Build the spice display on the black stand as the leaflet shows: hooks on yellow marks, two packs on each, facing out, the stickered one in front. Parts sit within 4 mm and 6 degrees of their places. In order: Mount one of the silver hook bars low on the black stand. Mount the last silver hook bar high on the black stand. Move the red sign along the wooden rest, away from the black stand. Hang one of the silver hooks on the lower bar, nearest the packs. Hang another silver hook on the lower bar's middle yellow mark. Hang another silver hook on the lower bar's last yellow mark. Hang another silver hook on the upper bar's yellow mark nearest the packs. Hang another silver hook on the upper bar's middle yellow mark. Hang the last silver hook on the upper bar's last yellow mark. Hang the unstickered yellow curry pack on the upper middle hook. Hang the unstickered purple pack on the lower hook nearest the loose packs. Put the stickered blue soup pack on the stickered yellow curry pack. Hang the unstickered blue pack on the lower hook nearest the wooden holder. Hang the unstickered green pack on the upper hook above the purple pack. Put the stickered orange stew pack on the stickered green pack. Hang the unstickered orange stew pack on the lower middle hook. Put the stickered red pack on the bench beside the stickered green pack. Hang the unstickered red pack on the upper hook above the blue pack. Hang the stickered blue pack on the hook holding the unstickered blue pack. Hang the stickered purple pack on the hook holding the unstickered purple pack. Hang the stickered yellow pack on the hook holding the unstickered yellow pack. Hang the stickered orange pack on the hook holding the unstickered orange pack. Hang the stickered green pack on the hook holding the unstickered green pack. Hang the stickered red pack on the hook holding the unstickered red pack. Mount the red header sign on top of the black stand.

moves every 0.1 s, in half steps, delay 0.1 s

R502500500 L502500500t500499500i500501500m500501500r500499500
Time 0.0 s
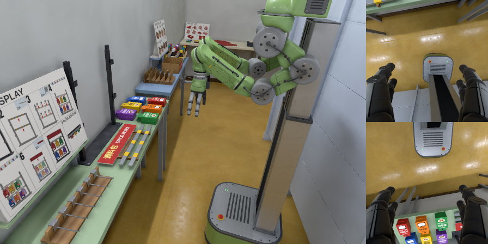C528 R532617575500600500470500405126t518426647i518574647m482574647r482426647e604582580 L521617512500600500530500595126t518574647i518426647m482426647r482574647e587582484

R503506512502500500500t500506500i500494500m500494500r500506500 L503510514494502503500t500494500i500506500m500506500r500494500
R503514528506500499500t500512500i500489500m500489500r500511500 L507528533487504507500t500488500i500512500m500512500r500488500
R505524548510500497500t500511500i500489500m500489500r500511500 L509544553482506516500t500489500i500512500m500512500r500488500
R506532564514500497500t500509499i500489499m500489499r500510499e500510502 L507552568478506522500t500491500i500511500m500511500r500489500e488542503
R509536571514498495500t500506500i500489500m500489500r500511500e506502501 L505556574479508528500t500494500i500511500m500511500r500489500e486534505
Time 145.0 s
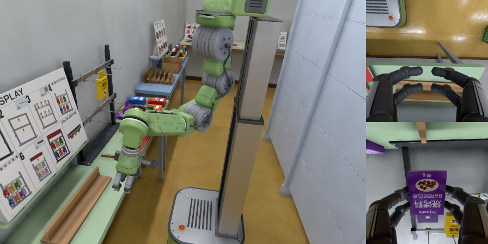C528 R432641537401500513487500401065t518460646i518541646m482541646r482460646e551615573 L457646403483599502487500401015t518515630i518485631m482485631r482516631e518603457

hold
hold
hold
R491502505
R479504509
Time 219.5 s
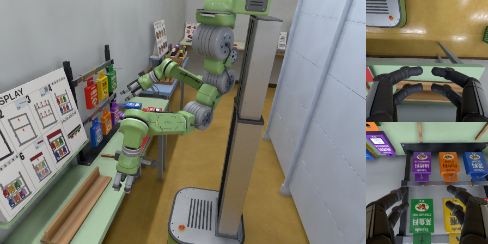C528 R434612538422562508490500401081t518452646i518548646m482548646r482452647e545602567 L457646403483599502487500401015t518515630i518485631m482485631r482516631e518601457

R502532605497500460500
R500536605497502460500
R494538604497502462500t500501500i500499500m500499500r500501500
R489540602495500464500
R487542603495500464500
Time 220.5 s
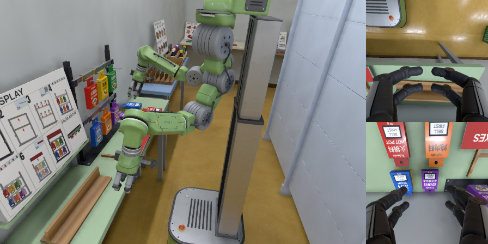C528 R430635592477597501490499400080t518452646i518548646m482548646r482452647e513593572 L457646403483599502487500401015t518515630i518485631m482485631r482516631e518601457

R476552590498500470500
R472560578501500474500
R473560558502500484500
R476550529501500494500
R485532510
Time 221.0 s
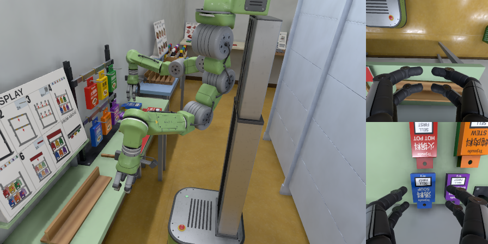C528 R423650612500600498490498400080t518452646i518548646m482548646r482452647e493588583 L457646403483599502487500401015t518515630i518485631m482485631r482516631e518601457

R494512501
R499502496
R499500496502500500500
R500500498
hold
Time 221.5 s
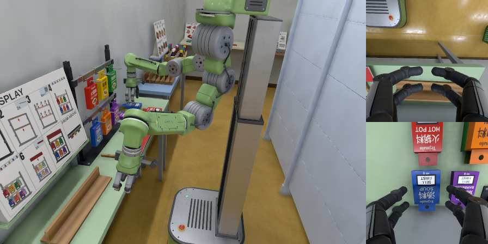C528 R421653613500600499490499400080t518452646i518548646m482548646r482452647e492588584 L457646403483599502487500401015t518515630i518485631m482485631r482516631e518601457

R500508500
R496522503502502502500
R496534503
R498538500
R498534500
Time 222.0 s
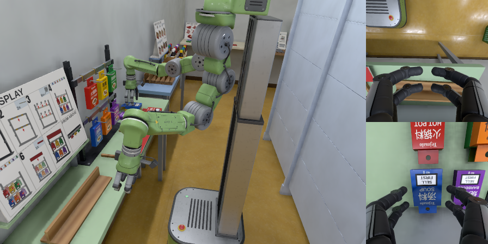C528 R420658613500600500489500401080t518452646i518548646m482548646r482452647e491589584 L457646403483599502487500401015t518515630i518485631m482485631r482516631e518601457

R500526500
R502516500
hold
R502500500
hold
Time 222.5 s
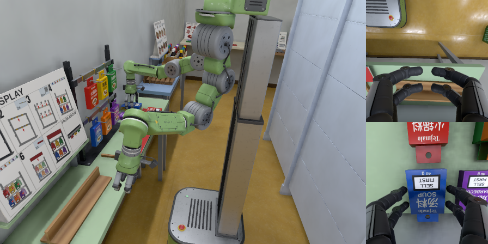C528 R420664613500600500490500401080t518452646i518548646m482548646r482452647e491590584 L457646403483599502487500401015t518515630i518485631m482485631r482516631e518601457

Rt500505500i500495500m500495500r500505500
Rt500510500r500510500
Rt500504500i500495500m500495500r500505500
Rt500504500i500495500m500495500r500505500
Rt500503500i500494500m500494500r500505500
Rt500510499i500485499m500485499r500514498
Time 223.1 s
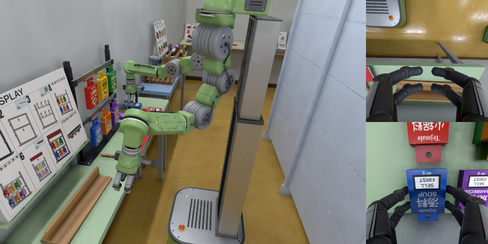C528 R420664613500600500490500401067t518459646i518542647m482542647r482459647e491590584 L457646403483599502487500401015t518515630i518485631m482485631r482516631e518601457

Rt500517498i500476497m500476497r500524496
Rt500518497i500475496m500475496r500525495
R502486500
R502464500
R507440493501500504500t500515498i500478496m500477496r500522496
R516422482501502508500t500514498m500478497r500521497
R529428460504504516500t500513498i500479497m500479497r500520497e560520466
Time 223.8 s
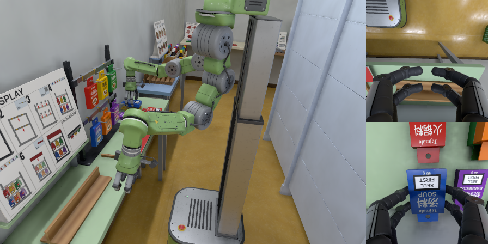C528 R421655612498600501489501401065t518460646i518541647m482541647r482460646e495589582 L457646403483599502487500401015t518515630i518485631m482485631r482516631e518601457

R536448437506508527500i500480497m500480497e590542450
R542466420506510533500
R541474416507510535500
R541476416509510535500
R539478416509510535500
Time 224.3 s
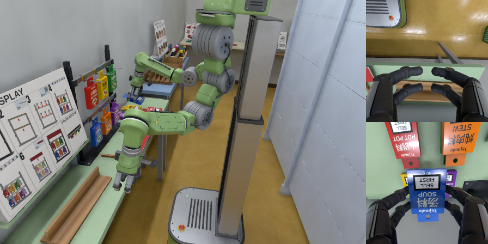C528 R430643594471595508481503402065t518460646i518541647m482542647r482460647e523600568 L457646403483599502487500401015t518515630i518485631m482485631r482516631e518601457

R539478416507508537500
R537480414507508537500
R535482411507508539500
R530486407507504539500
R523492402507502539500
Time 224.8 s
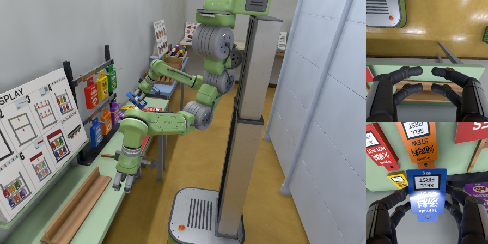C528 R438637572443580519472503404065t518460646i518541647m482542647r482460647e551603565 L457646403483599502487500401015t518515630i518485631m482485631r482516631e518601457

R517498397507500539500
R508502394507498539500
R502506393507494537500
R496510392505492536500
R492514392505492536500
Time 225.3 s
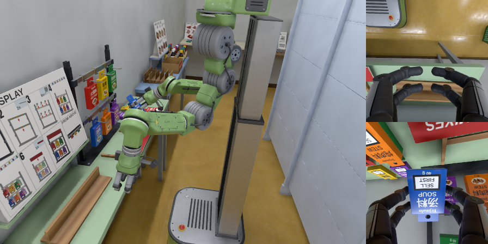C528 R440636541417551523473500404065t518460646i518541647m482542647r482460647e552606574 L457646403483599502487500401015t518515630i518485631m482485631r482516631e518601457

R488516393506490533500
R488516395506490533500
R488514395506490533500
R488514395506490533500
R486514397506490531500
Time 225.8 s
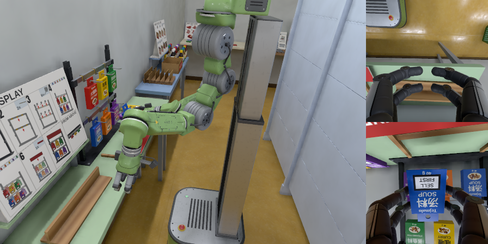C528 R436639515405524519480499402065t518460646i518541647m482542647r482460647e538612563 L457646403483599502487500401015t518515630i518485631m482485631r482516631e518601457

R484516397506492529500
R475512402505492526500
R464508408504494518500
R458504427503496510500
R463500452
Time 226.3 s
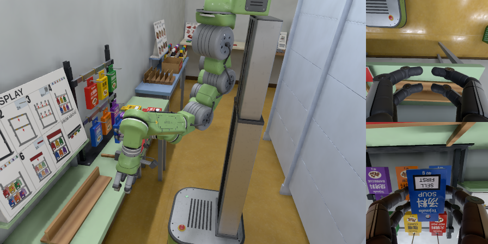C528 R428642487401500514486501401065t518460646i518541647m482542647r482460647e525610539 L457646403483599502487500401015t518515630i518485631m482485631r482516631e518601457

R477500475500498500500
hold
R500498502
hold
hold
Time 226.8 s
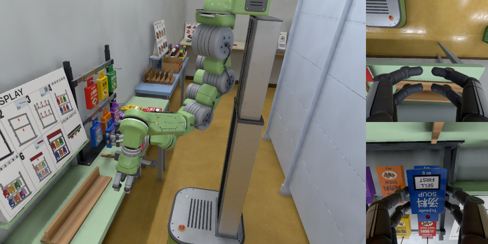C528 R424642483401500513487501401065t518460646i518541647m482542647r482460647e522608535 L457646403483599502487500401015t518515630i518485631m482485631r482516631e518601457

R492498503498498500500
R483496506496498499500
R473498508
R467502508
R467502506
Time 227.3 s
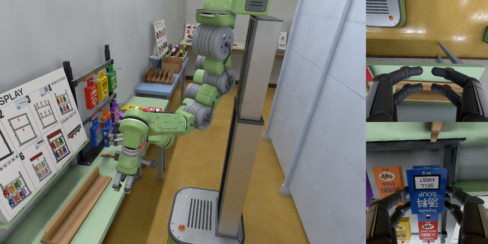C528 R419642484401501512488499401065t518460646i518541647m482542647r482460647e519607534 L457646403483599502487500401015t518515630i518485631m482485631r482516631e518601457

R471502506
R478500503
R486500504
R496502503
R502504502
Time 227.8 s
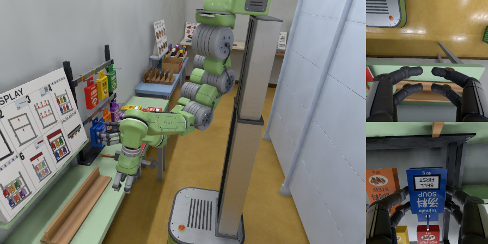C528 R413643485401501512488499401065t518460646i518541647m482542647r482460647e515606532 L457646403483599502487500401015t518515630i518485631m482485631r482516631e518601457

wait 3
Rt500507499i500490499m500490499r500510499
Rt500499500i500499500m500499500r500501500
Ri500501500m500501500r500499500
Rt500499500i500501500m500501500r500499500
Rt500499500i500502500m500502500r500499500
Rt500498500i500502500m500502500r500498500
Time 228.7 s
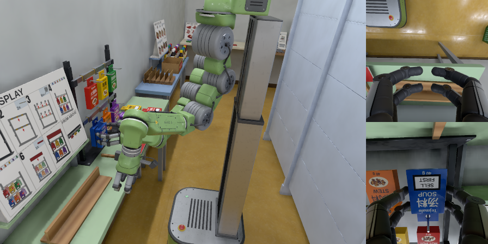C528 R413644485401501512488499401071t518457646i518544647m482545647r482457647e515606532 L457646403483599502487500401015t518515630i518485631m482485631r482516631e518601457

Rt500493500i500506500m500506500r500493500
Rt500494500m500505500
Rt500496500i500503500m500503500r500496500
hold
R514498500
R536500499
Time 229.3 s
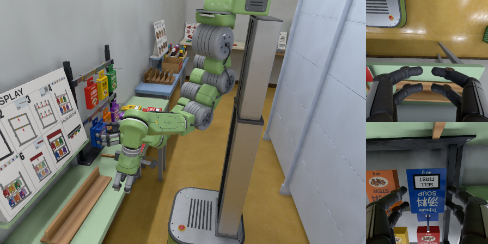C528 R414644485401501512488499401082t518451646i518549647m482549647r482452647e516606532 L457646403483599502487500401015t518515630i518485631m482485631r482516631e518601457

R562500508
R580498524500500498500
R575498549498500488500
R550500572497502474500
R523500586496502466500
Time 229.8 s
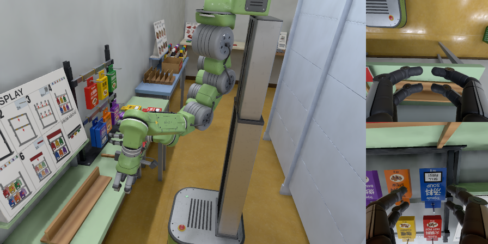C528 R430644491401508512488499401082t518451646i518549647m482549647r482452647e530612549 L457646403483599502487500401015t518515630i518485631m482485631r482516631e518601457

R509500586495500464500
R505502584497500464500
R505500582497500462500
R505500584495500462500
R507500584495502462500
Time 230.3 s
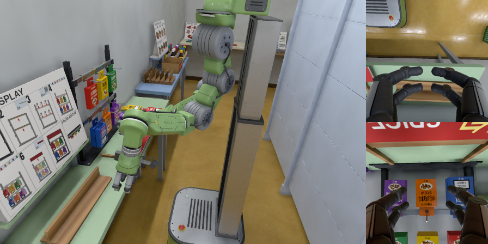C528 R432646514410542510488499401082t518451646i518549647m482549647r482452647e540610565 L457646403483599502487500401015t518515630i518485631m482485631r482516631e518601457

R507500584495502462500
R505500582497500462500
R503502582497500462500
R503502582495500462500
R503502582495500462500
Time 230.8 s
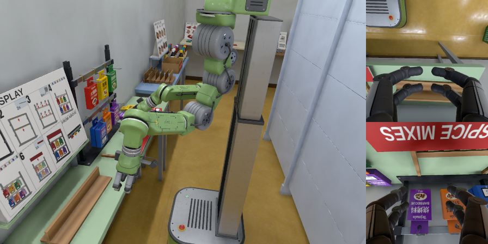C528 R434647536429570508488499401082t518451646i518549647m482549647r482452647e546605567 L457646403483599502487500401015t518515630i518485631m482485631r482516631e518601457

R503502582497500462500
R501502581497500460500
R497500581497500460500
R491500582497502460500t500501500i500498500m500498500r500501500
R483498583497502460500
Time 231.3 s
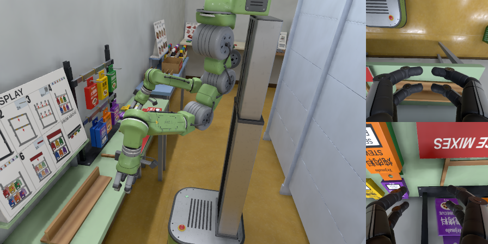C528 R434648557458591504489499401082t518451646i518549647m482549647r482452647e534602563 L457646403483599502487500401015t518515630i518485631m482485631r482516631e518601457

R473494582497500462500
R461488584497500462500
R448492581497500462500
R439504573496500466500
R447516555497500476500
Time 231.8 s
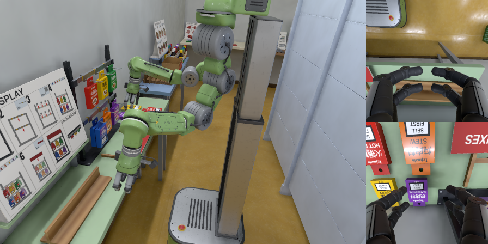C528 R423648581494600500489499401079t518452646i518547647m482547647r482452647e502592569 L457646403483599502487500401015t518515630i518485631m482485631r482516631e518601457

R464524531500500488500
R483524510
R496512501
hold
hold
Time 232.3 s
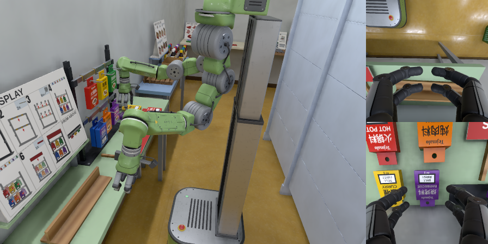C528 R417652585500600499489499401079t518452646i518547647m482547647r482452647e494589572 L457646403483599502487500401015t518515630i518485631m482485631r482516631e518601457

hold
hold
hold
R500500500
hold
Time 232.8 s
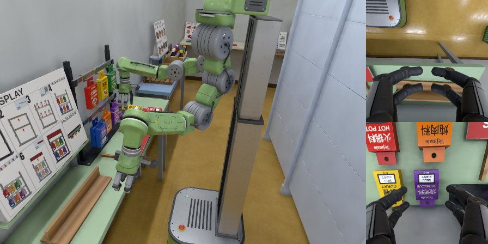C528 R417653585500600500489500401079t518452646i518547647m482547647r482452647e494589572 L457646403483599502487500401015t518515630i518485631m482485631r482516631e518601457

R502500500
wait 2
R502522502
R500546502
R500560502
R500560502500500500500
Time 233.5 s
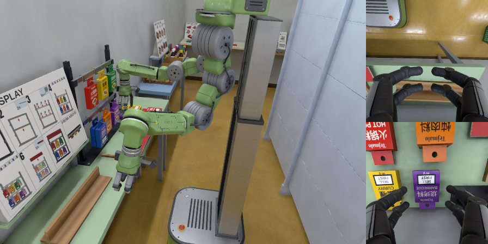C528 R417659585500600500489500401079t518452646i518547647m482547647r482452647e493591572 L457646403483599502487500401015t518515630i518485631m482485631r482516631e518601457

R500550502
R502534500
R504516499
hold
hold
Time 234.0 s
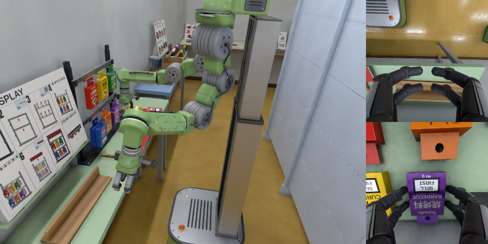C528 R417669585500600500489500401079t518452646i518547647m482547647r482452647e492593572 L457646403483599502487500401015t518515630i518485631m482485631r482516631e518601457

Rt500502500i500497500m500497500r500503500
Rt500507500i500495500m500495500r500505500
Rt500509500m500495500
Rt500503500i500495500m500495500r500505500
Rt500499500i500500499m500499500r500505500
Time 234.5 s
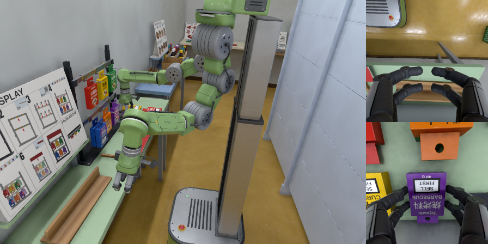C528 R417669585500600500489500401070t518458647i518544647m482543647r482457647e492593572 L457646403483599502487500401015t518515630i518485631m482485631r482516631e518601457

Rr500505500
Rt500507499i500492499m500491499r500508499
Rt500514498i500481498m500481497r500518497
Rt500519497i500474496m500473495r500525495
hold
R500494500m500476496
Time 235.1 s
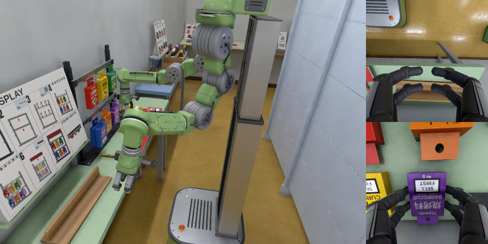C528 R417669585500600500489500401065t518460646i518541646m482541646r482460646e492593572 L457646403483599502487500401015t518515630i518485631m482485631r482516631e518601457

R502476500t500515498i500477497r500523496
R502450500i500478497m500478497r500522497
R506424499500502500500t500514498i500479497m500479497r500521497
R512408496503502504500i500480497
R519418489506506515500
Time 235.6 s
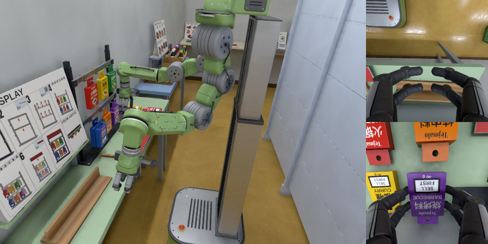C528 R418654584498600501488500401065t518460646i518541646m482541646r482460646e495590571 L457646403483599502487500401015t518515630i518485631m482485631r482516631e518601457

R526440480509512525500m500480497e572524478
R529462474510514531500e584538477 Le498500498
R529476474510514533500
R527482474513514535500
R525484475513514535500
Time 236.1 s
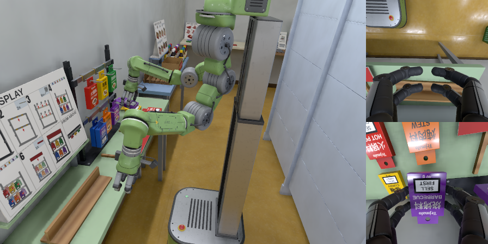C528 R424644578471595512475505403065t518460646i518541646m482541646r482460646e517598565 L457646403483599502487500401015t518515630i518485631m482485631r482516631e518601457

R527482474513514535500
R527484474513514535500
R527484474513514535500
R527484474513514535500
R525484475511514535500
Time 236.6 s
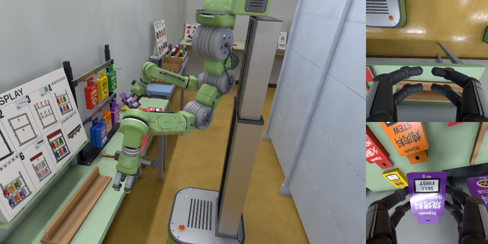C528 R429639572446580528461506408065t518460646i518541646m482541646r482460646e538603564 L457646403483599502487500401015t518515630i518485631m482485631r482516631e518601457

R525486475511512537500
R525490473513510537500
R524494469513506537500
R523498463511500539500
R521504461511492539500
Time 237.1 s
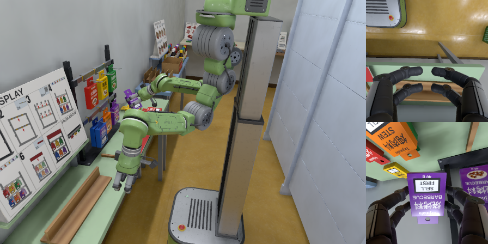C528 R435635563424551540454500411065t518460646i518541646m482541646r482460646e552605569 L457646403483599502487500401015t518515630i518485631m482485631r482516631e518601457

R519510461511486537500
R517514461511484535500
R515518460510480533500
R513522460510476531500
R511522460512476531500
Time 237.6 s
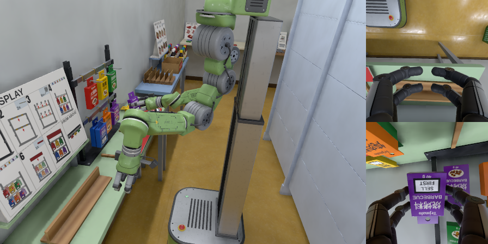C528 R438638553408525530468497405065t518460646i518541646m482541646r482460646e558608577 L457646403483599502487500401015t518515630i518485631m482485631r482516631e518601457

R509520459512476531500
R494520452510476527500
R477518447507478523500
R468510454506486515500
R467504466503494508500
